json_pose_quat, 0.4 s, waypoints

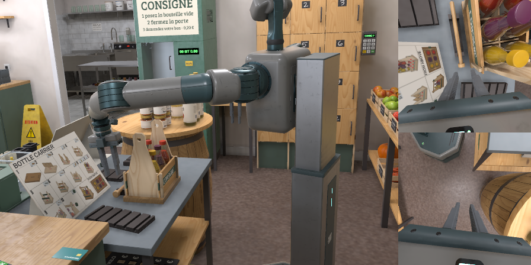R 491 -490 154, 0 0 -100, 98 20 0, 30. L 622 361 127, -12 -4 -99, -94 -31 12, 39. Base. Camera -539 1442 724, 53 -80 -28, -84 -54 -5
{"right": {"position": [0.491, -0.490, 0.154], "rotation": [0.001, 0.633, 0.774, -0.001], "gripper": 0.030}, "left": {"position": [0.622, 0.361, 0.127], "rotation": [0.050, 0.810, -0.584, -0.036], "gripper": 0.039}, "base": [0.000, 0.000, 0.000]}

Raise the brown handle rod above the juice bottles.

{"right": {"rotation": [0.000, 0.633, 0.774, 0.000]}, "left": {"position": [0.622, 0.360, 0.024], "rotation": [0.053, 0.807, -0.587, -0.037]}}
